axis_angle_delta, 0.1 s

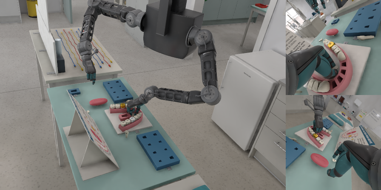R 367 -326 172, 0 0 -100, 49 87 0, 29, tips 15 16 124, 15 77 126, 7 44 74, -10 40 66. L 316 -10 30, 0 2 -100, -46 89 2, 3, tips 15 -33 124, 16 -60 125, 6 -44 74, -10 -40 66. Base. Camera 1443 750 1082, -71 -44 -55, -58 81 9

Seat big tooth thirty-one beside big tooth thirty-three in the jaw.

right position: 0.0 0.0 0.0; gripper: 2.9; thumb: 0.0 0.0 0.0; index: 0.0 0.1 0.0; middle: 0.0 0.0 0.0; ring: 0.0 0.0 0.0
left position: 0.1 0.0 0.0; rotation: 0.00 0.00 -1.00 0.5; gripper: 0.1; thumb: 0.0 -0.4 0.0; index: 0.0 0.3 0.0; middle: 0.0 0.0 0.0; ring: 0.0 0.0 0.0
